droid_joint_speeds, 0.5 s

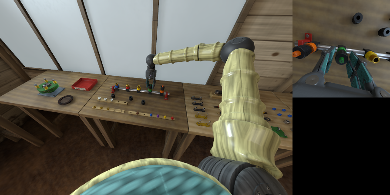R joints 116 48 50 92 108 70 -104, 804 -352 115, 0 0 -100, 65 76 0, 43. Torso joints 663. Head -22 43. Camera 127 -33 667, 67 -28 -69, -38 -93 0

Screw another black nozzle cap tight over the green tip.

[-0.01, 0.01, 0.03, 0.01, -0.02, 0.01, -0.34, 0.61, 0.000, 0.00, 0.00]
